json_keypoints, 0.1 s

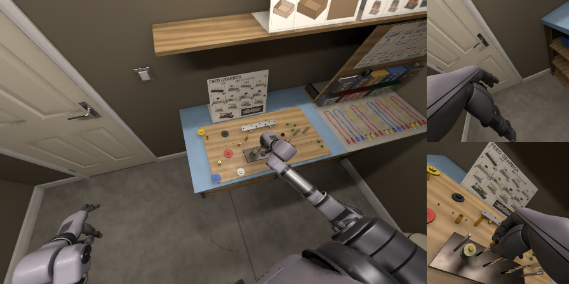R 404 -468 133, 7 -10 -99, 92 -38 11, 7, tips 15 37 124, 21 58 125, 5 59 126, -11 52 122, -29 54 110. L 439 389 206, 0 0 -100, -100 0 0, 96, tips 15 12 123, 26 -105 124, 5 -106 125, -16 -106 122, -40 -102 103. Base. Head -29 62. Camera 216 -32 871, 41 -23 -88, -49 -87 0
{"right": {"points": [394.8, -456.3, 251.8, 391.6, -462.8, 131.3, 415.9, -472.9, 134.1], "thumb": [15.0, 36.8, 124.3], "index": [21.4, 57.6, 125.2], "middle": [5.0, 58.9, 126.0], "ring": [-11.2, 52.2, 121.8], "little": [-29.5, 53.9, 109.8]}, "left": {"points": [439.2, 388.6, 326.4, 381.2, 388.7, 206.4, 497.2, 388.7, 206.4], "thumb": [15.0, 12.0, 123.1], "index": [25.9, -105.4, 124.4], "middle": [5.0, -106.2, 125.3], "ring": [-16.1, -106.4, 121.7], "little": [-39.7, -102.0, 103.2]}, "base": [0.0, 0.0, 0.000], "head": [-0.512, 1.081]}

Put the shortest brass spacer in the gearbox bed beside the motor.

{"right": {"points": [394.8, -455.9, 251.9, 394.6, -463.8, 131.7, 413.0, -471.4, 133.9], "thumb": [16.3, 52.4, 118.9], "index": [20.4, 49.6, 122.5], "middle": [5.0, 50.6, 122.4], "ring": [-11.7, 52.5, 121.7], "little": [-29.7, 53.7, 109.7]}, "left": {"points": [439.3, 388.6, 326.4, 381.3, 388.6, 206.4, 497.3, 388.6, 206.4], "thumb": [15.0, 11.9, 123.1]}, "base": [0.0, -0.2, 0.000], "head": [-0.510, 1.079]}
